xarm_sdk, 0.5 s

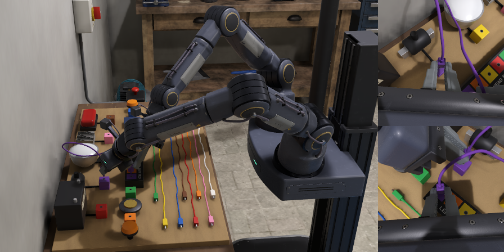R 580 171 87, 46 45 -77, 70 -71 0, 12. L 662 196 89, 45 -46 -77, -71 -70 0, 12. Camera 539 1444 913, -9 -87 -48, -100 10 0
right.set_servo_cartesian([579.8, 171.1, 87.3, 179.8, -39.7, 44.8])
right.set_gripper_position(91)
left.set_servo_cartesian([661.6, 195.6, 89.0, 179.8, -39.7, -45.3])
left.set_gripper_position(91)

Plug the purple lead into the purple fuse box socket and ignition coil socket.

right.set_servo_cartesian([579.9, 171.4, 62.7, 179.8, -39.7, 44.9])
right.set_gripper_position(0)
left.set_servo_cartesian([660.9, 196.2, 64.5, 180.1, -40.1, -45.5])
left.set_gripper_position(2)
